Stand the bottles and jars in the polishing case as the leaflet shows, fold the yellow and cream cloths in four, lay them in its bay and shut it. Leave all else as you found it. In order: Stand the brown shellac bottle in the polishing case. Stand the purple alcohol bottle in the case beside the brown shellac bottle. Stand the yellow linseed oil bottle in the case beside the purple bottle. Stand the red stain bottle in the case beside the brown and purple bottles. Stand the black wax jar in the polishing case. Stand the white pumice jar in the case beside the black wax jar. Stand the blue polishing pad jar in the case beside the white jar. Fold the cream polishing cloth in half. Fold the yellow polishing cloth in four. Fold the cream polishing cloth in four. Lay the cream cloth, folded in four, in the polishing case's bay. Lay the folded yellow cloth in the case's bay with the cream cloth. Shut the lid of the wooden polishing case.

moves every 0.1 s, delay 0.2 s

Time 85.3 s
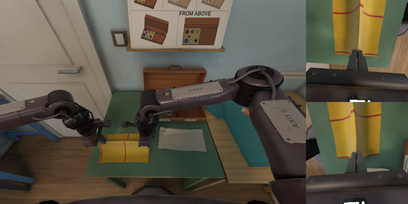C547 R490637306486599501501499600002e570547307 L441637306515599500500500400002e377546262 E500548

R500470483e497466494 L501470484
R500487492e498482497 L501488492
R501506503e497499500 L502506503
R501518517 L502517517
R501520528 L501519528
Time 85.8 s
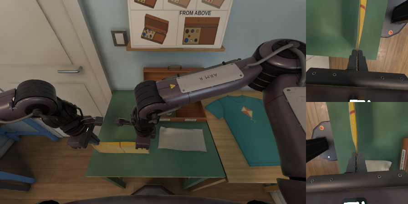C547 R489621299486599501501499600002e569532306 L441622300514599501500501400002e374544255 E500548

R501520531 L501520531e511496526
R502520529 L501520529
R501520528 L501520528
R501522527 L501522527
R501524527 L501524527
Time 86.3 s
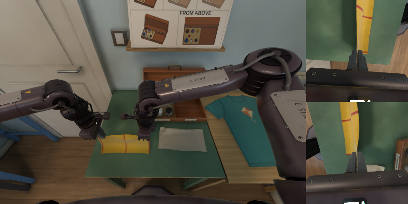C547 R489632312486599500501500600002e568537306 L441632313514599499499499400002e379543265 E500548

R501525525 L501525525
R501525522 L501525522
R502525518 L501524518
R501522514 L501522514
R501518511 L501518510e511505513
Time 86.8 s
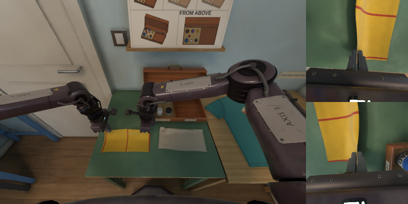C547 R489646327487599500501500600002e564545307 L441646327514599499499499400002e386547277 E500548

R501510506 L501510505
hold
hold
hold
hold
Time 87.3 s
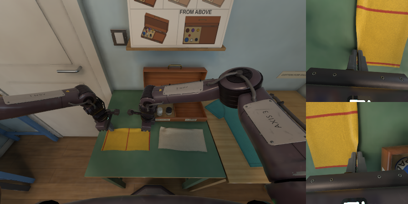C547 R490653332486599500501500600002e561550308 L441654332515599500499500400002e390548282 E500548

R501499499500500500520 L501499500500500501520
hold
L501499499
hold
hold
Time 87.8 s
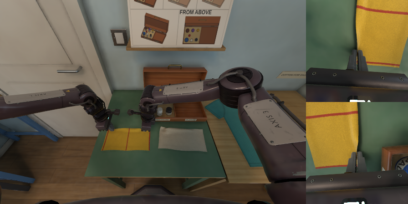C547 R490653332486599500501500600002e561550308 L441653332514599500499500400002e390548282 E500548

hold
R501500502 L501499502
R501499508 L501499507
R501499512 L501499512
R501499512 L501498513
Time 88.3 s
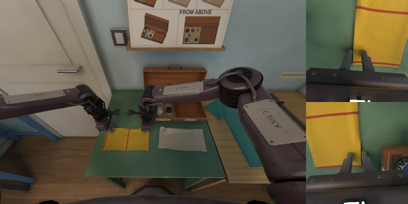C547 R490653333486599500501500600022e561550308 L441653333514599500500500400022e390549283 E500548

R501494509 L501493509
R501483504 L501483503
R503474499500502500524 L503477499501498500524
R509473496500507500500 L505478496500493500500
R515477495500512501500 L507485494500488500500
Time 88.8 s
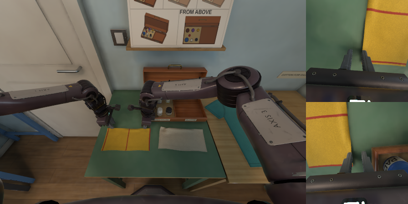C547 R489650338486599500501500600022e560548307 L441650338514599500499500400022e392547284 E500548

R520485494500515500500 L509492494500485500500
R521492493500517500500e520496497 L510496494500484500500
R521497493500518500500 L510498493500483500500
R522499493500518500500 L509498493500483500500
R522499492500517500500 L510499492500483500500e502501502
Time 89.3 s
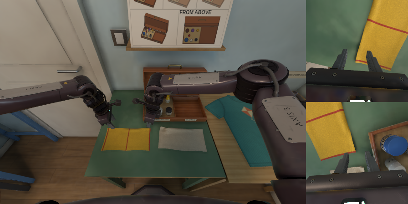C547 R497640336487599504523500597046e571544307 L445643336514599503522500402046e390546282 E500548

R522499492500517500500 L510498493500483500500e503500503
R522500493500517500500 L510498493500483500500e503502503
R521500493500518500500 L510499492500483500500e503502503
R521499493500518500500 L510499493500483500500
R522499493500517500500 L510498493500483500500
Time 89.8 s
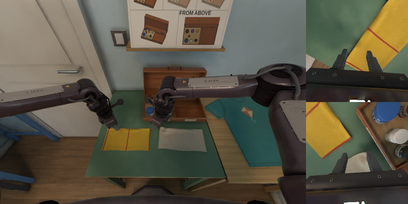C547 R509640332489599508555499584046e582545304 L450644333512599507552500415046e389548282 E500548

R522500493500517500500 L510498492500483500500
R522500492500518500500 L510498492500484500500
R522500492500518500500 L509498493500483500500
R522500492500517500500 L509499493500483500500
R521499492500517500500 L510499493500483500500
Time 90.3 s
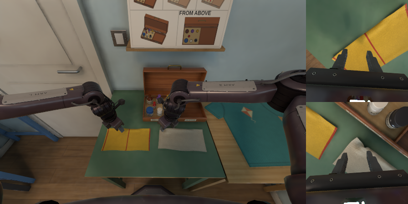C547 R520640329492599512580500560046e592547300 L455643329509599511577500436046e391549284 E500548

R521499493500518500500 L510498492500483500500
R522499493500518500500 L509498493500483500500
R522500493500517500500e514499490 L509499492500483500500e508499509
R522500492500517500500e513498490 L509499492500483500500
R521501492500517500500 L509498493500484500500
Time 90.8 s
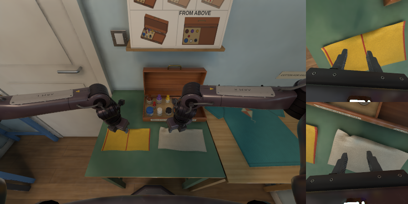C547 R532640325496599514595500530046e601548294 L460643326505599513593500464046e393551287 E500548

R520503493500516500500 L508498493500484500500
R517504494500514500500 L507501493500486500500
R512506495500510500500 L505503495500490500500
R506506497500505500500 L503504497500495500500
R502503498500502500500 L501502499500498500500
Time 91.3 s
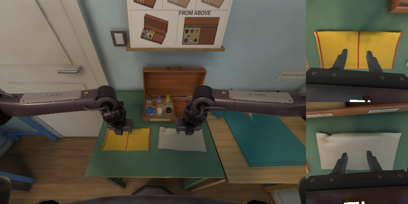C547 R543642322500599514600500500046e608549289 L464642322501599514600500494046e397551291 E500548

hold
hold
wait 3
R499499500
hold
hold
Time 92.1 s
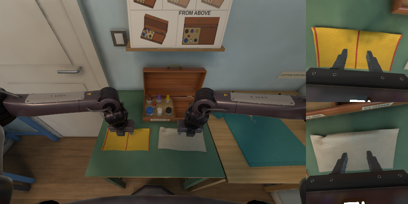C547 R545643321501599514600500495046e609550288 L465644322500599514600500499046e399552291 E500548

hold
R499506498500501500500
R498513498500502500500 L500501499
R498518499500502500500 L499511501
R498521499500502500500 L498522502
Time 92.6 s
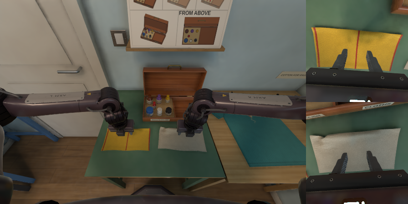C547 R544645321501599514600500494046e609550288 L465644322500599514600500499046e399552292 E500548

R498519499 L498526501
R499514499 L499523500
R500509498e496501503 L500515500501499500500
R500505499500500500491e496500503 L500507499501499500492
L500503498500500500500
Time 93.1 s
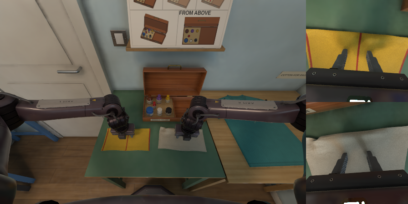C547 R544655321501599514600500492046e607556290 L464655323500599513600500499046e400557292 E500548

R501502500500500500490 L500503497500500500490
R501502501
R500502501500500500490 L500503496499500500500
R500502501500500500490 L499503496499500500490
R500502501500500500490 L499503496499500500490
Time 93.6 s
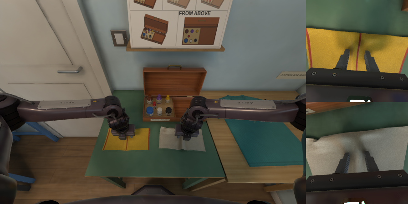C547 R544655322501599514600500492030e606555291 L465655323500599515600500500037e400558292 E500548

R501502501500500500490 L499503496500500500490
R501502500500500500490 L499503496500500500490
R501502500500500500491 L499503496499500500491
R500502500500500500495 L499503496499500501492
R500502501500500500495 L499503496500500501495
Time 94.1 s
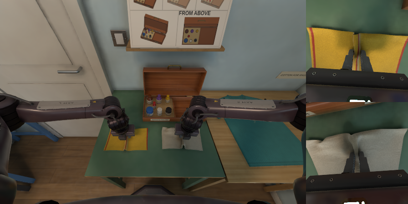C547 R544655323501599514600500492010e606555291 L465655322500599515600500500011e399558292 E500548

R501502501 L499503496500501500495
L499503496499500500495
L499503497499500500500
hold
hold
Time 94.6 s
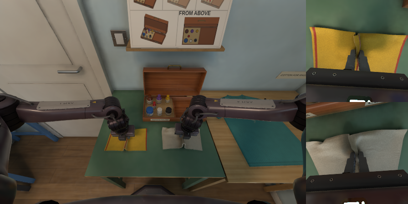C547 R544655324501599514600500492008e606555291 L465655322500599515600500500008e399558292 E500548

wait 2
R500492497500498500500 L500493499499502500500
R500481496500495500500 L500482501499505500500e498489500
R499470497499492501500 L501471501499507499500e496481499
R499464497499490501500 L501465498499509499500
R500466494498488501500 L503466495499512499500
R501470492498485502500 L507471492498514498500
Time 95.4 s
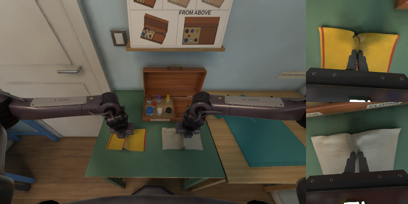C547 R544648322499599513600501499008e608552288 L465648322502599513600499493003e398554291 E500548

R502477490498483502500e509488490 L509477490497516498500
R502483487498483502500e509490490 L510482488498517498500
R503486486498483502500 L512484487498517498500e502489501
R503486486498482502500 L512485485498517498500e505483502
R503486486498482502500 L512485485498517498500
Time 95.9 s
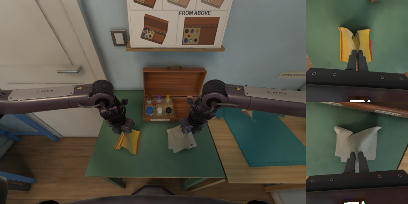C547 R544634318493599509596505527008e614545283 L468634318508599509594495466003e396547289 E500548

R503486486498483502500 L511486486498517498500
R502486486498483502500e505489491 L511486486497517498500e505489503
R502486486498482502500e504485492 L511486486497517498500e506481502
R503486486498482502500e504488492 L511486485498517498500e506484502
R504486485497482502500e504490492 L511487484498517498500
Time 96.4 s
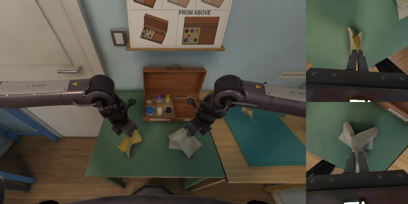C547 R546626311487599502582510557008e619541276 L475626310513599501578490438003e397540290 E500548

R503488484497483502500e503490493 L512489484498517498500
R503492484498483502500e503493493 L512493483498517498500
R504496482498482502500 L512497481498517498500
R506500480498482502500 L513500480497517497500
R506502479498483502500 L513501479497517497500
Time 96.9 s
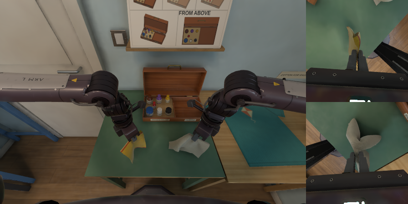C547 R548619303484598493557516581008e621536271 L482620302516598492553485417003e401534291 E500548

R506502479498483502500 L513502479498517498500
R506502479498482502500 L513503479498517498500
R506503479498482502500 L512503480498517498500
R506503480498483502500 L511504486499516498500e516498508
R505504484498484502500 L510507494500513498500
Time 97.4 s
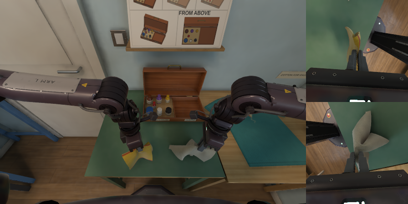C547 R551620292484597483526521594008e624538266 L489621291516597482523479405003e407535296 E500548

R504509502500488501500e495497508 L507511508501509499500
R502514521502493500500 L504514521502506499500
R500517533504497500500 L501516530503503499500
R499518535505500500500 L499517534505501500500
R499517535506501500500 L499518534506500500500
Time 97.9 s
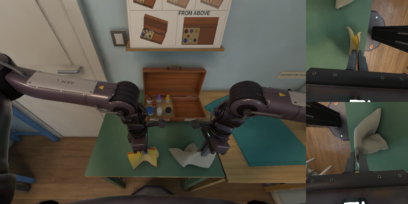C547 R554625291486597478501522598008e623538268 L494626293514597479500479402003e414535300 E500548

R499518534507500500500 L499518533506500500500
R500520533507500500500 L499520531507500500500
R500521532507500500500 L499521531507500500500
R499523530507500500500 L499523529506500500500
R499524527506500500500 L499523526506499499500
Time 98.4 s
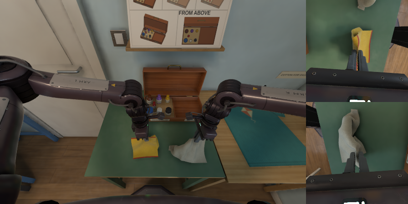C547 R554636310486598488500512599008e618541276 L494636311514598489499489401003e418540302 E500548

R499523523505500500500 L499522521505500500500
R499521518504501500500 L499521518504500500500
R500519514503501499500 L500519514503500500500
R500516511503500499500 L499515511502500500500
R500508507502500500500 L499508506
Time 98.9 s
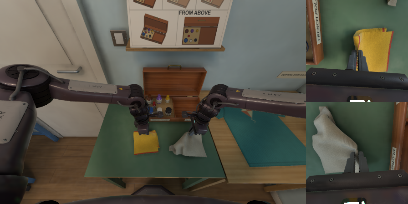C547 R554649325486599498500502600008e614546283 L494649325514599498500498400003e422546304 E500548

hold
L500499499501500500500
R499499499
L499500499
R499499499500500500514 L499500499500500500519
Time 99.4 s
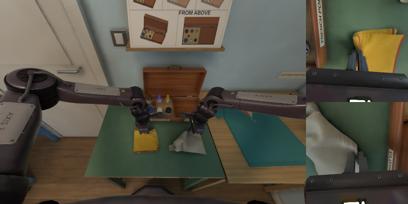C547 R554653328486599500500500600008e612548285 L494653328513599500500500400003e423549305 E500548

hold
R499499499
hold
hold
hold
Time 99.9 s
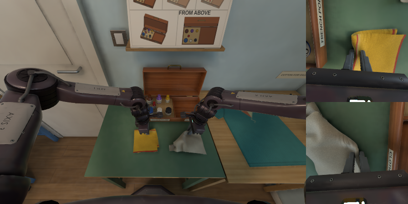C547 R554653328486599500501500600019e612548284 L494653328513599500500500400021e424549305 E500548

R499499502 L499499502
R499499508 L499499508
R499499512 L499499512
R500498513 L500499513
R500493509 L500493509
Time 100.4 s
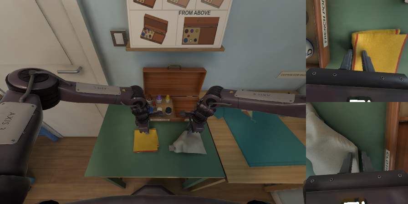C547 R554653331486599500500500600022e611548286 L494653331513599500500500400022e424549305 E500548

R500483503e499490501 L499483503
R492477499500500500518 L493475497501499499518
R480477497 L483474493501497499500
R467482497499500501500 L472476489500495500500
R456489498 L465478487499493500500e469487485
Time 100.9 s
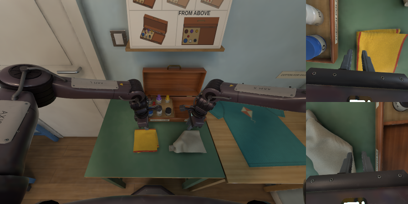C547 R551646334486599500501500600022e609545287 L492646333514599501501501400022e422546304 E500548

R451495498498500501500 L460481486500492500500e464487480
R450496497498500502500 L458482485500492500500
R450496497499500502500e468501520 L458482484500492500500
R451496497499500502500e465501519 L458482483500492500500
R451495497499500502500e465503517 L458482483499493500500
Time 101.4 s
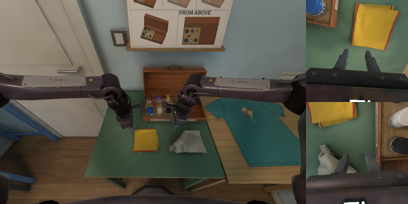C547 R528641333483599497501503600040e598545296 L472634326514599503515501401040e404538294 E500548

R451495498498500502500e463503516 L459482484499493500500
R453496498 L461484485500492501500
R455497498499500501500 L464486486500493501500
R463499497499500502500 L471490488500495500500
R475502498 L480494491500496500500
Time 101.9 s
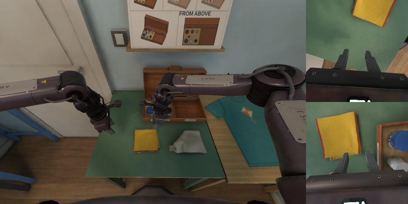C547 R501640332481598494500506600040e579546305 L450626318513599505529501404040e385537274 E500548

R487502499 L489497495
L497499498
hold
hold
hold
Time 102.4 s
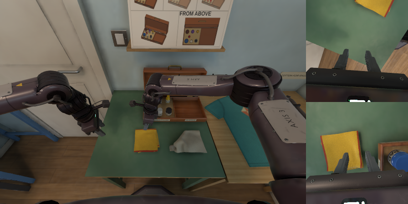C547 R491641332480598493500507600040e569548307 L442624315513599505534501406040e379539264 E500548

hold
L501499498500499500500
R502500499 L501499499
hold
hold
hold
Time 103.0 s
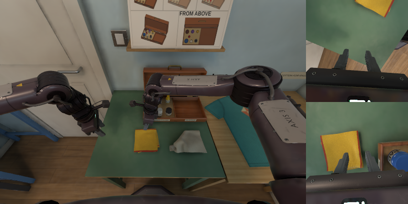C547 R491641332480598493500507600040e570548307 L442624315513599505534500406040e379539264 E500548

R512499494500500500516 L511502496500500500516
R525499490 L523504494
R537499487501502501500 L535505493501500499500
R544499484501504502500e546498486 L543507492501499498500e516496526
R548499482501506503500e551497480 L547508490501498497500e520497529
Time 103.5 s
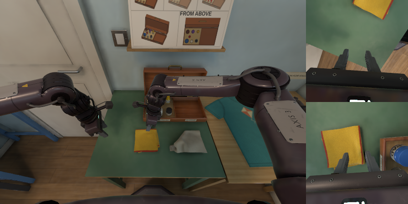C547 R497641330480598493500507600040e576548306 L447625314513599505534500406040e381539268 E500548

R550498482502507503500 L548508490502497496500e522499529
R550499481502507503500 L549509489502497495500
R550499481501507503500 L549509490502498495500
R550499482501507503500 L550508491502498495500
R550499482502507503500 L549509490502497496500
